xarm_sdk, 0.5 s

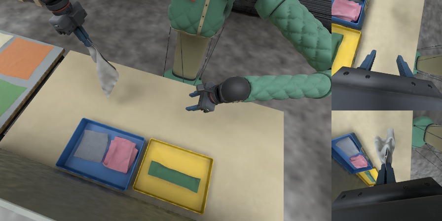R 629 -337 404, 0 24 -97, -100 3 0, 3. L 663 115 254, -1 -57 -82, -100 -4 3, 59. Base. Camera 988 84 847, -39 -9 -92, -31 95 4
right.set_servo_cartesian([628.5, -337.3, 403.6, 179.8, 13.7, -91.7])
right.set_gripper_position(20)
left.set_servo_cartesian([663.2, 115.4, 253.9, 177.6, -34.7, -86.3])
left.set_gripper_position(453)
base.move(0.0, 0.0, 0.0)

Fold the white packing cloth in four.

right.set_servo_cartesian([635.3, -241.5, 433.1, 179.9, 14.9, -90.8])
right.set_gripper_position(0)
left.set_servo_cartesian([651.7, 118.8, 263.1, 179.0, -39.6, -88.9])
